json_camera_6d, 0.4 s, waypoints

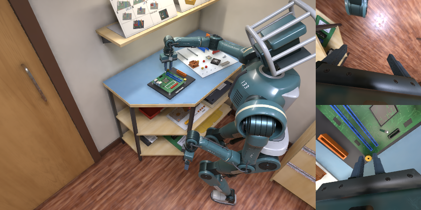R 72 -257 1386, 1 68 73, -94 25 -22, 24. L 174 305 1117, 2 68 73, -31 70 -65, 110. Base. Camera 1697, -2 -68 -73
{"right": {"position": [0.072, -0.257, 1.386], "rotation": [0.330, 0.687, -0.648, -0.944, 0.248, -0.218], "gripper": 0.024}, "left": {"position": [0.174, 0.305, 1.117], "rotation": [0.951, 0.214, -0.222, -0.308, 0.698, -0.646], "gripper": 0.110}, "base": [0.000, 0.000, 0.000]}

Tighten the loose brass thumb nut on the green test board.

{"right": {"position": [0.072, -0.257, 1.385], "rotation": [0.956, 0.208, -0.208, -0.294, 0.702, -0.649], "gripper": 0.024}, "left": {"position": [0.174, 0.305, 1.117], "rotation": [0.951, 0.214, -0.222, -0.308, 0.698, -0.646], "gripper": 0.110}, "base": [0.000, 0.000, 0.000]}
